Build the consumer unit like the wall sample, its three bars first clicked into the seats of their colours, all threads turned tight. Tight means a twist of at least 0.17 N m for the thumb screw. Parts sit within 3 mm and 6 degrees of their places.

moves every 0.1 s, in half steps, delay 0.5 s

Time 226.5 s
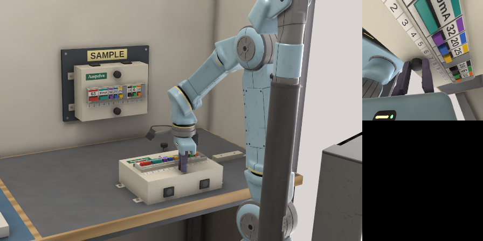C516 R505634596500600501484499599023e546538540

R510502497500586500500
R507502496500568500500
R503502498500530500500
hold
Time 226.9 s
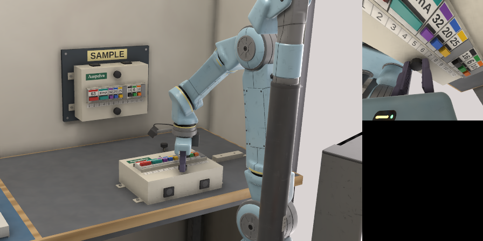C516 R506634596500600501514499599023e546538540

hold
R501502502500498500510
R502502503500492500506
R498500504500458500500
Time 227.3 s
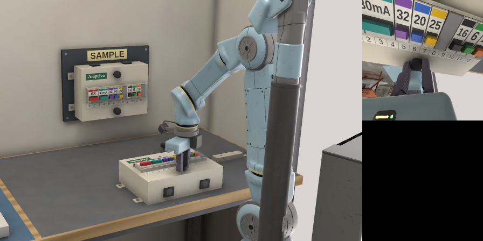C516 R508634595500600501555499583023e547538539

R491498505500420500500
R488500503500402500500
R487500501500396500500
R487500498500396500500
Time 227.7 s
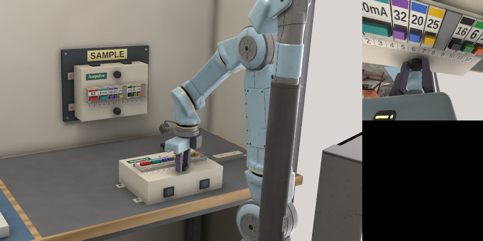C516 R508634596500600501555499584032e547538539

R488500496500394500500
R489500493500394500500
R490500492500396500500
R492500491500396500500
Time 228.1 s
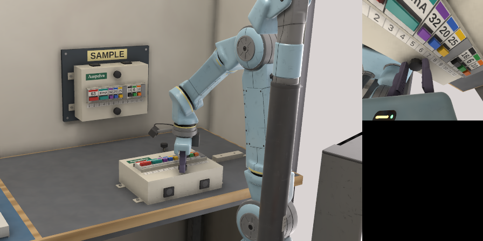C516 R506634596500600501490499599030e546538540

R496500489500398500500
R497500488500396500500
R500500488500402500491
R502500492500434500500
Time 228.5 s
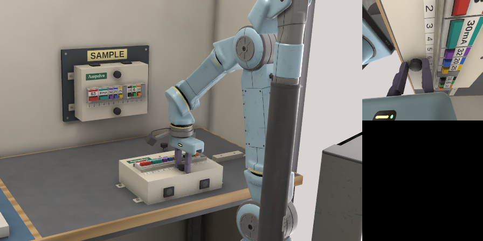C516 R503634595500600501422499562030e545538540

R503500498500476500500
R500500504500528500500
R501500509500574500495
R500500512500598500500
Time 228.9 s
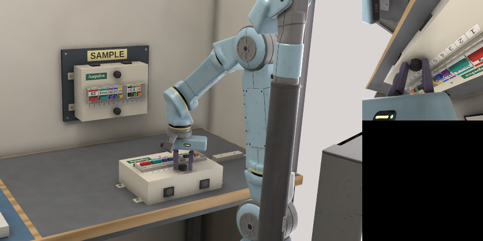C516 R502634593500600501400500492027e546538539

R502500511500604500500
R504500511500604500500
R506500510500604500500
R510500508500604500500
